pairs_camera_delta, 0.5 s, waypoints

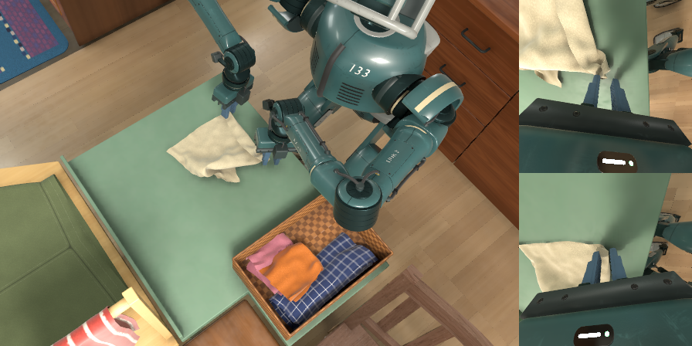R -85 -171 1384, -18 50 84, 64 -59 49, 17. L 30 -35 1327, -17 50 85, 97 -4 22, 20. Base. Camera 1212, 4 -42 -91

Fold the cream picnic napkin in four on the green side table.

R: position x=+1 y=-5 z=-7 rotation rx=-0.6 ry=+0.4 rz=-0.2 grip=+3 | L: position x=+2 y=-3 z=-7 rotation rx=+0.4 ry=-0.3 rz=+0.1
